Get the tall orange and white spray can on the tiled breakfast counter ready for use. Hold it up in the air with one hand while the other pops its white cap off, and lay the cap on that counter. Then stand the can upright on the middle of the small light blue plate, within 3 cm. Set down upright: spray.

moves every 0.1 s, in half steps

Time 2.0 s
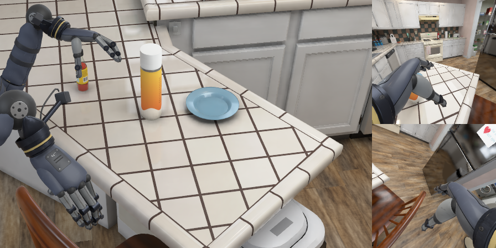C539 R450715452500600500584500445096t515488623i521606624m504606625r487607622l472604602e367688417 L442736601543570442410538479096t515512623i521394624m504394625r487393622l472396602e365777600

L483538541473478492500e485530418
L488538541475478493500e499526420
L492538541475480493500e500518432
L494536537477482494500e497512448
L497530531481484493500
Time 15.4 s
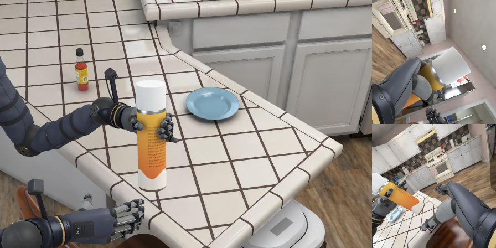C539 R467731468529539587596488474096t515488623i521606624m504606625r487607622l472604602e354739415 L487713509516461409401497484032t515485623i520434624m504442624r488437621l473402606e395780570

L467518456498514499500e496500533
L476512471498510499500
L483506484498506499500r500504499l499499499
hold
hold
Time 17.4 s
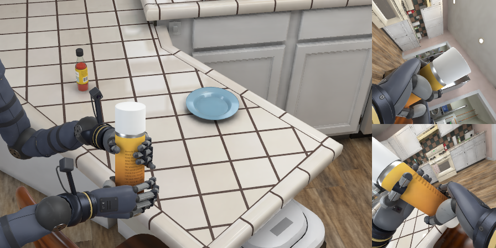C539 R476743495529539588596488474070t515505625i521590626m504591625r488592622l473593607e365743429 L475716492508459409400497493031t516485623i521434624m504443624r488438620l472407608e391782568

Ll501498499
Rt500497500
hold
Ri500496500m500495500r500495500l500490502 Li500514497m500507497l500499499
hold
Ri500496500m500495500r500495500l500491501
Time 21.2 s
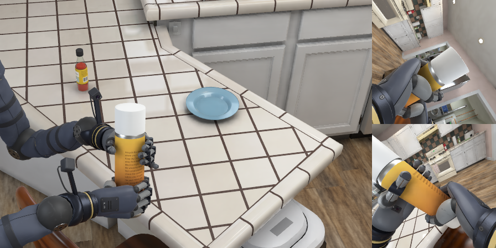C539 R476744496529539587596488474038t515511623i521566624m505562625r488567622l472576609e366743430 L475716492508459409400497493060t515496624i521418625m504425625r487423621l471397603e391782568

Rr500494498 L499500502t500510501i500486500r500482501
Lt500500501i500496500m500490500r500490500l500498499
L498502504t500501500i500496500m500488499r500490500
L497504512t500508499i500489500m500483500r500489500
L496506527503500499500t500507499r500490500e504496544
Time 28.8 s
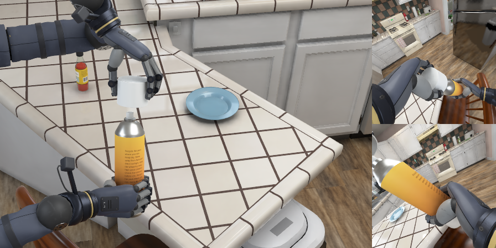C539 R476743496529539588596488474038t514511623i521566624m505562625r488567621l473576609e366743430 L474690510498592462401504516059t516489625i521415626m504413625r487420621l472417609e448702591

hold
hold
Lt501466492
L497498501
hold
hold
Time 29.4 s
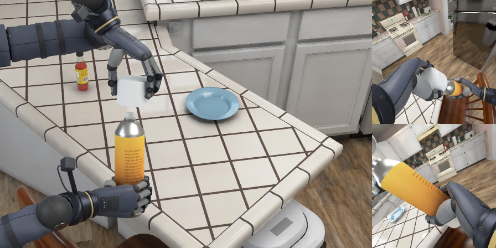C539 R476743496529539588596488474038t514511623i521566624m505562625r488567621l473576609e366743430 L474689510498592462401505516059t515489625i521415626m504413625r487420621l472417609e448702591

Rt503529497m500491496r500495499 L502498510502498501500
L509500519502496501500
L518504537504494500500
L526510554508492502500
L536520571510488502500
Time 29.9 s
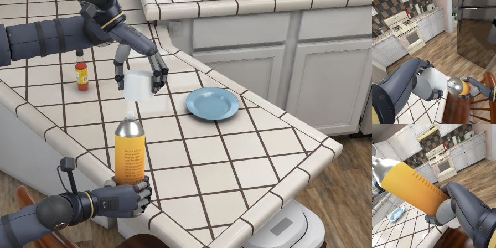C539 R476743496529539588596488474038t515511624i521566624m504562625r488567622l473576609e366743430 L477690516499593465401504513059t515489625i521415626m504413625r487420621l472417609e447702596

L540536580513484501500
L541552578513484501500
L537566572513484501500
L533578563514484502500
L528586555514484502500
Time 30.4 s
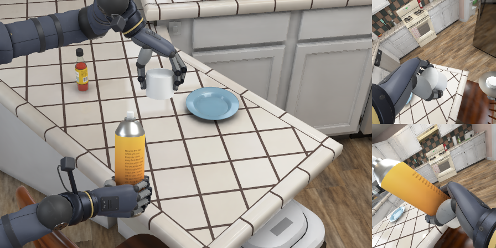C539 R476743496529539588596488474038t515511624i521566624m504562625r488567622l473576609e366743430 L488704537501597475400501498059t515489625i521415626m504413625r487420621l472417609e439706611

L524592544513484501500
L518598537513484501500
L514602531514484502500
L513602526512482503500
Rt504530497r500494498l499497500 L511604520512482503500e492514507
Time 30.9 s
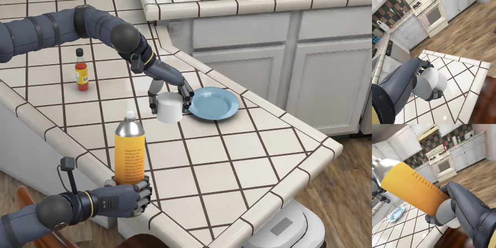C539 R476743496529539588596488474038t515511624i521566624m504562625r488567622l473576609e366743430 L495734549501599489402499482059t515489625i521415626m504413625r487420621l472417609e433711618

L508606517514484502500e497516501
L506606511513486501500e500524496
L505608509511486501500e502530492
L503608508506490501500e502526490
L502606505504496500500
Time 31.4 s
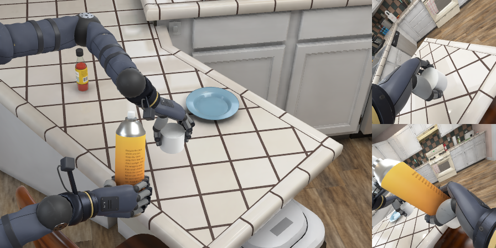C539 R476743496529539588596488474038t516510624i521566624m504562625r487566621l472575609e366743430 L497764553500600499405500469059t515489625i521415626m504413625r487420621l472417609e433717617

Rt502530496l500496500 L502606505503498499500
L501606503
L499596502
L497582501
L497560501
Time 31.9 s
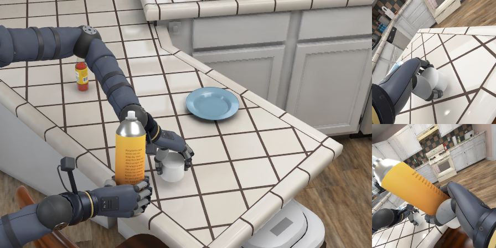C539 R476743496529539588596488474038t516511624i521566624m504562625r487566621l472575609e366743430 L497791554500600500405500468059t515489625i521415626m504413625r487420621l472417609e432726614

L498540499
L498524499
L498512499t500474496i500516499m501508499r501503500
Rt501529497 Lt500491500i500505500m500503500r500501500
L497500501t500501500i500499500m500499500r500499500l500499500
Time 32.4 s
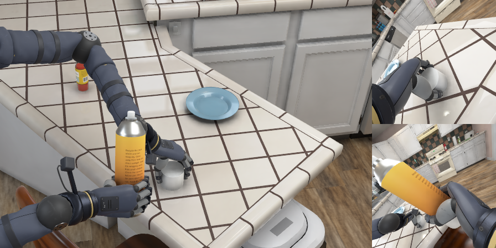C539 R476743496529539588596488474038t516511624i521566624m504562625r487566621l472575609e366743430 L497798553500600500405500468059t515489625i521415626m504413625r487420622l472417609e432728613

Lt500502500i500498500m500498500r500498500l500497500
Lt500502500i500496500m500496500r500496500
Lt500503500i500496500m500496500r500495500l500496500
L500498500t500513499i500489500m500489500r500486500l501491498
Lt500511499i500492500m500493500r500488500
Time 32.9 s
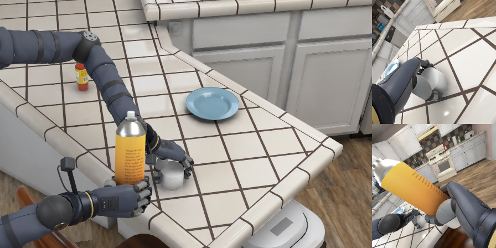C539 R476743496529539588596488474038t515510624i521566624m504562625r487566621l472575609e366743430 L497798554500600500405500468072t515495625i521409626m504407625r487413622l472411609e432728613

Lt500507500i500496500m500497500
Lm500502500l500496499
Rt500530496l501496500
hold
hold
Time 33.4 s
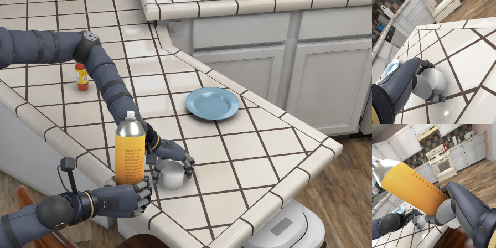C539 R476743496529539588596488474038t515511624i521566624m504562625r487566621l473575609e366743430 L497798554500600500405500468083t515502625i521404626m504405625r487404622l473405607e432728613

hold
hold
L500500500
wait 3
L498488499t501509499i500491499m500490500r500492500l499493497
L498474499t501510498i500490498m500489500
Rt502529497m500491496l500497500 L498450499r500493500l499493496
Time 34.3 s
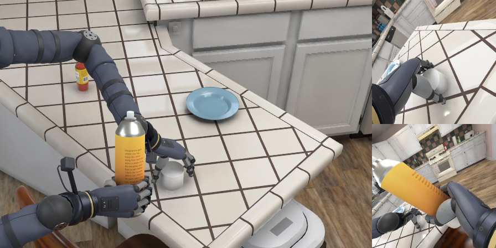C539 R476743496529539588596488474038t514511624i521566624m504562625r487566621l473576609e366743430 L497796553500600500405500468096t515509624i521396625m504397626r487398622l472401605e432728613

L496430498t500503499r500495500l500495497
L494412493e505466509
L492402490499500502500
L491402487491502500500
L489410486483504499500
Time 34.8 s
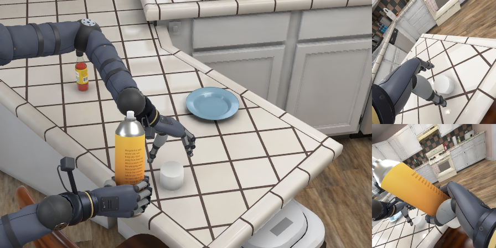C539 R476743496529539588596488474038t514511624i521566624m504562625r487566621l472576609e366743430 L496772551500600497405499469096t515512623i521399626m504394625r487393622l473399604e433719616

L489430491475506497500l499497498
L490450493466506498500
L492464494464506497500
L492468494464506497500
L492470494464506497500
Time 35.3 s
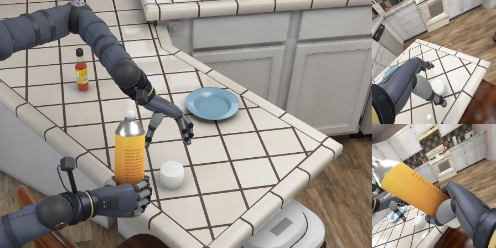C539 R476743496529539588596488474038t514511624i521566624m504562625r487566621l472576609e366743430 L494759548502595468403494475096t515512623i521399626m504394625r487393622l473399604e426710626

L491470491462506496500
L491472491462508496500
L490472493464508497500
Rt503530496 L489474491464506497500
L490474489464506497500
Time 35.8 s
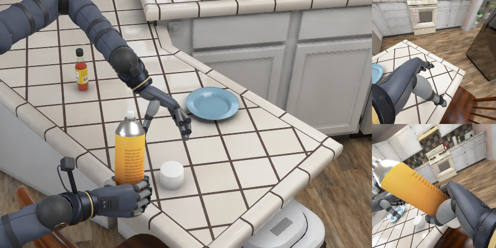C539 R476743496529539588596488474038t515511624i521566624m504562625r487566621l472576609e366743430 L492751544502578438402490484096t515512623i521399626m504394625r487393622l473399604e417700634

L490474489464506497500
L488476488464506497500
L487478485462506496500
L487478485464506497500
L488478483464508497500
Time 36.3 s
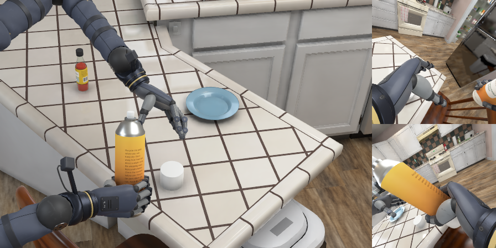C539 R476743496529539588596488474038t515511623i521566624m504562625r487566621l472576609e366743430 L489744540501556417401490492096t515512623i521399626m504394625r487393622l473399604e413694636

L489480482464508497500
L489482482464506497500e507496494
L487482481464506497500e510500493
L485482480464506497500
L486482478462506496500
